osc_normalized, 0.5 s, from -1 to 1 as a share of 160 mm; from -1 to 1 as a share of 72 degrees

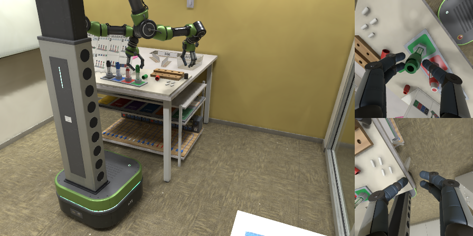R 483 -405 937, 0 0 -100, -25 -97 0, 24, tips 0 -21 145, 12 20 147, -12 20 147. L 399 -65 885, 18 -17 -97, -70 67 -25, 35, tips 0 27 146, 12 -26 147, -12 -25 146. Base. Camera -1124 -1146 1437, 80 40 -45, 46 -89 2

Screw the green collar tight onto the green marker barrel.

[0.000, 0.000, 0.000, 0.000, 0.000, 0.000, 0.63, 0.000, 0.000, 0.000, 0.000, 0.000, 0.000, 0.000, 0.000, 0.000, -0.002, -0.020, -0.001, 0.004, 0.004, 0.788, 0.44, 0.000, 0.000, 0.000, 0.000, 0.000, 0.000, 0.000, 0.000, 0.000, 0.000, 0.000, 0.000]
